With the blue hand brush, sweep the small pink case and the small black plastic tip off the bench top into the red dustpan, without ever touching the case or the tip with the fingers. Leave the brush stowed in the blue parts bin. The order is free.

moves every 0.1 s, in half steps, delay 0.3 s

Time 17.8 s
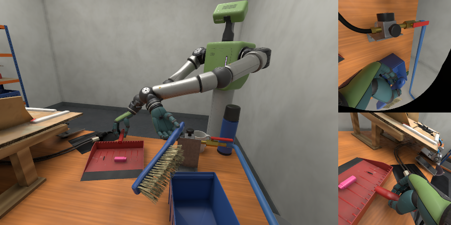C520 R440606438508593464402500478016t515531625i519563625m503562625r488561622l471559609e500553537 L512560369547491412472404495016t514472625i522442625m505440625r488443622l472443609e558520424

R546500500500514500500 L556524465524482510500
R546500500500514500500 L545538478531496506500
R546500500500516500500 L530542488532506501500
R541500500500514500500 L518538495526510497500
R544500501499514498500e518514499 L509534500523512496500
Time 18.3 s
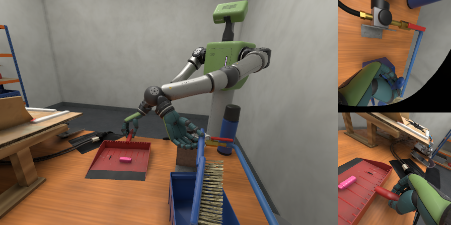C520 R452606438502593463400499492016t515532625i519563625m503562625r488561622l471559609e506560539 L529563358567507426484404476016t515472625i521441625m505440625r488443622l472443609e563518417

R541498500499514498500 L507530501520510496500
R537500500500512500500 L504526500519510497500
R528500501500508500500 L503524501516512496500
R514500501500504500500 L503518501510510497500
R504502500 L503512501506506499500
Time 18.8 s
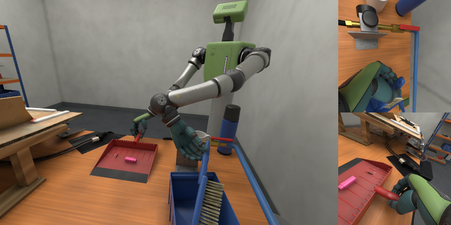C520 R463606438498593462400500506016t515531625i519563625m503562625r488561622l471559609e512564539 L533573357561523425477414455016t515472625i521441625m505440625r488443622l472443609e567521414

L500508500504502500500
L500506500502502499500
L498502501500502500500
L500500500
hold
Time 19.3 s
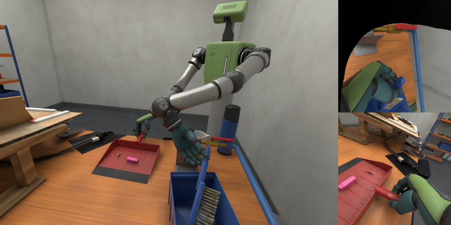C520 R466606439496593462400499508016t515531625i519563625m503562625r488561622l471559609e514566538 L533578357557529423472419448016t515472625i521441625m505440625r488443622l472443609e567523415

hold
Rt499517494i501491497m500497499r500498499l500499500 Lt503482495i499509497m500504499r501504498
Rt500501500i500499500m500499500r500499500l500500501 Lt500499500i500501500m500501500r500501500
Rt500499500i500501500m500501500r500501500l500501500 Lt500501500i500499500m500499500r500499500l500499500
Rt500499500i499502500m500502500r500502500l500502500 Lt500501500i500498500m500498500r500498500l500498500
Rt499499500i500502500m500503500r500503500l500503499 Lt501501500i500498500m500497500r500496500l500497500
Rt500498500i500503500m500503500r500503500l500504500 Lt501502500i500498500m500497500r500496500l500496500
Rt500491499i500508500m500508500r500509500l499512500 Lt500506500i500491500m500491500r500491500l499488500
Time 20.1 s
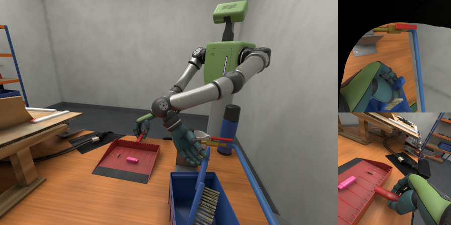C520 R466606439496593462400499508020t515529625i520564625m503563625r487561622l471559609e514566538 L533578358557529423472419449020t515474625i521439625m505439625r488443622l472442609e568523414

Rt500487499i501513500m500513500r500510500l500515500 Lt500509500i500484500m500487500r500488500l499483500
Rt500487499i501513500m501513500r500510500l500514500 Lt499510499i501479499m499486500r500483500l500483500
Rt500492500i501507500m501508500r500510500l501510500 Li501483499r500487500l501488500
Ri501502500l501506500 Li500493499r500491500l501493500
Lt500501500i500503500
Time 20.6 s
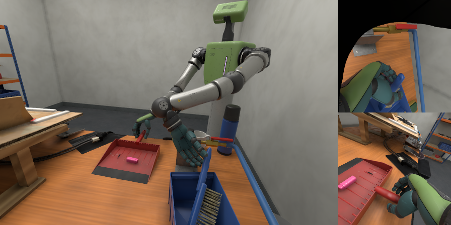C520 R466606439496593462400500508035t515522624i519572625m503572625r487570622l471571609e514566538 L533578358557529423472419449034t515479625i521429625m505430625r488434622l472431610e568523414

Li500507501
hold
hold
hold
hold
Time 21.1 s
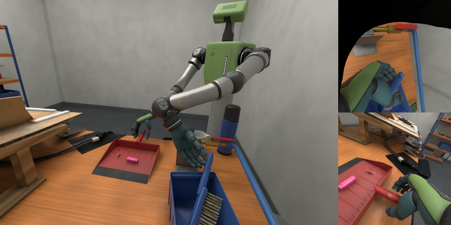C520 R466606439496593462400500508050t515514624i521579626m504579625r487580622l472581609e514566538 L533578358557529423472419449051t515486624i521419625m504421625r488420622l472418610e568523414

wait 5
R501492502 L493500504501502502500
R501474506 L480500513503508501500e493492504
R500456509 L461494524505514502500
R501440513 L445486533506520503500
R501430518 L435474536509524504500
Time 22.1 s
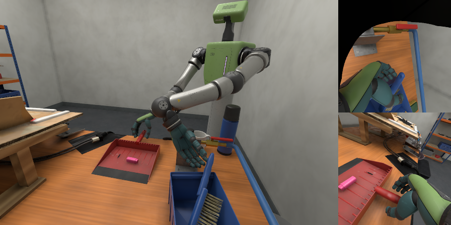C520 R466605439496593462400500508050t515514624i521579626m504579625r487580622l472581609e514566539 L532578358556530422472419449050t515486624i521421626m504421625r488420622l472418610e568523414

R502422524e477490513 L430458534509524504500
R503420526e475488513 L431450531507522505500
R501422527e478488510 L437450526506520503500
R502434524 L451458518505518502500
R502452520 L465470515504512503500
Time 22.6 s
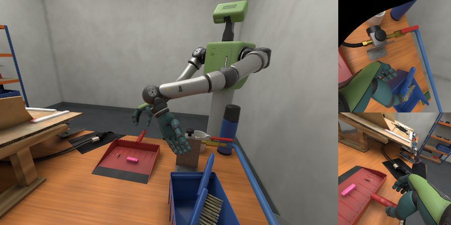C520 R467587444496593462400499508050t515514624i521579626m504579625r487580622l472581609e511565542 L515571366538537415464421449050t515486624i521421626m504421625r488420622l472418610e562519418

R501472511 L482484508503506501500
R499486503 L492492502
hold
hold
hold
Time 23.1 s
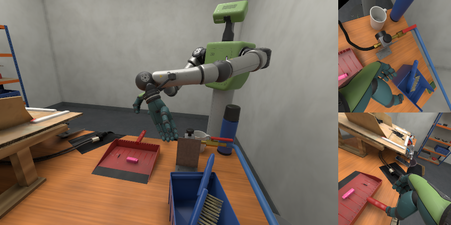C520 R467573449496593462400499508050t515514624i521579626m504579625r487580622l472581609e507562544 L505563370528541413460423451050t515486624i521421626m504421625r488420622l472418610e556513423

hold
hold
hold
hold
hold
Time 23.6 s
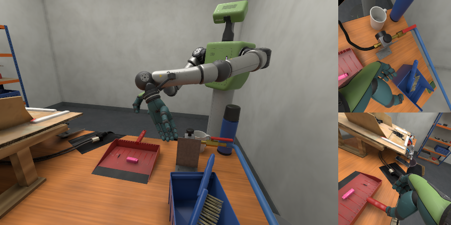C520 R467573449496593462400500508050t515514624i521579626m504579625r487580622l472581609e507562544 L505563370528541413460423451050t515486624i521421626m504421625r488420622l472418610e556513424

hold
hold
hold
hold
hold
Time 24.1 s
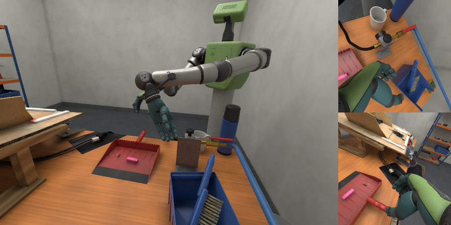C520 R467573449496593462400500508050t515514624i521579626m504579625r487580622l472581609e507562544 L505563370528541413460423451050t515486624i521421626m504421625r488420622l472418610e556513424

done
